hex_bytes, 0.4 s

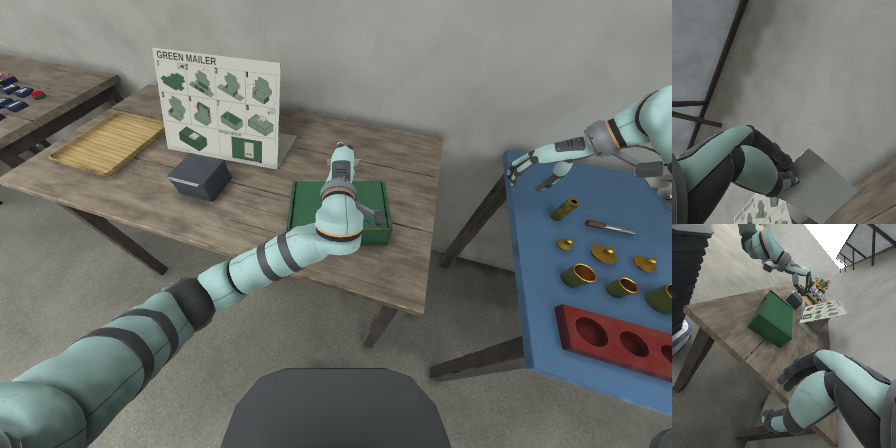R 414 380 379, 1 100 0, -93 1 38, 36, tips 13 15 105, 18 64 105, 4 64 105. L 18 354 430, 0 56 83, 0 83 -56, 0, tips 13 -33 104, 17 -42 105, 4 -43 105. Base. Head 0 46. Camera 1342, 0 81 58, 100 0 0

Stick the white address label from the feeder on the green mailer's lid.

7FA7DA80C7F88018008CA8008008008008008008008008008278017F6800800800FFF800800800800800800800800800800800800800800
